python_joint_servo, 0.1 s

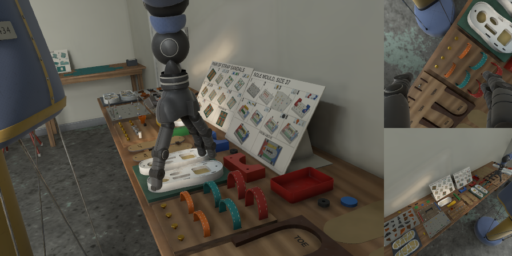R joints 109 32 -121 131 -64 -1 127, 553 -121 160, 0 0 -100, 54 84 0, 152, tips 0 -91 177, 15 90 178, -15 90 178. Torso joints 782. Base. Camera 664 -802 474, -12 94 -32, 99 9 -9
arm.servo_j([1.898, 0.552, -2.108, 2.283, -1.120, -0.021, 2.222])
arm.gripper.move(0.152)
arm.move_thumb(0.000, -0.091, 0.177)
arm.move_index(0.015, 0.090, 0.178)
arm.move_middle(-0.015, 0.090, 0.178)
torso.move(0.782)
base.move(0.000, 0.000, 0.000)

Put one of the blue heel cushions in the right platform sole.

arm.servo_j([1.874, 0.531, -2.104, 2.199, -1.118, -0.005, 2.169])
arm.gripper.move(0.136)
arm.move_thumb(0.000, -0.079, 0.177)
arm.move_index(0.015, 0.078, 0.178)
arm.move_middle(-0.015, 0.078, 0.178)
